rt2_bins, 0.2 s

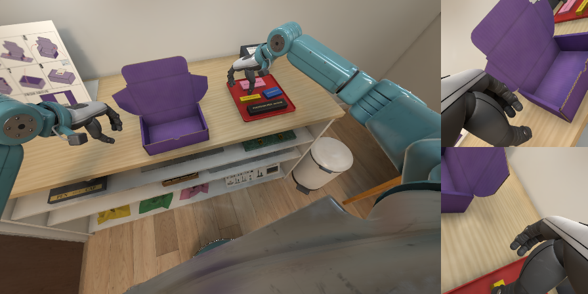R 616 -302 104, 0 0 -100, 88 47 0, 62, tips 15 8 124, 21 85 125, 4 85 125. L 538 136 143, 3 -6 -100, -88 47 -5, 26, tips 15 -26 125, 21 -67 125, 4 -67 126. Base. Camera 156 -28 528, 49 -21 -85, -39 -92 0

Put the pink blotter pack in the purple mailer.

0 128 128 128 128 128 128 90 128 128 128 128 128 128 128 128 128 128 128 128 128 128 128 186 128 128 128 128 128 128 128 128 128 135 121 139
